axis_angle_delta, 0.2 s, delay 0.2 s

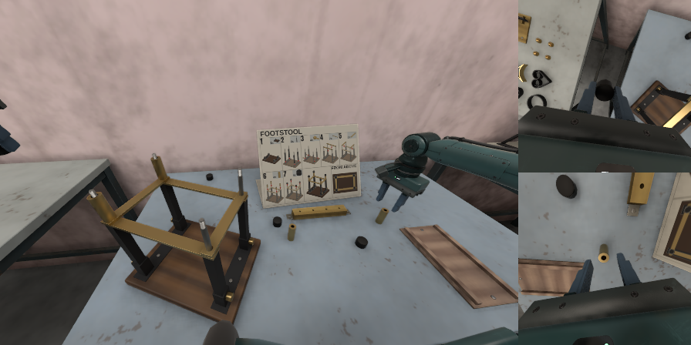R 460 -508 95, 0 1 -100, 97 23 0, 44. L 514 433 357, 34 16 -93, 2 -99 -16, 31. Base. Head -10 34. Camera 117 -16 501, 82 -14 -56, -17 -98 0

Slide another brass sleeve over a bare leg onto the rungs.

right position: 0.2 -0.5 -0.3; rotation: -0.45 -0.25 -0.86 1.0
left position: -0.1 0.0 0.0; gripper: 0.1
base: 0.0 0.0 0.0
head: 0.1 0.1
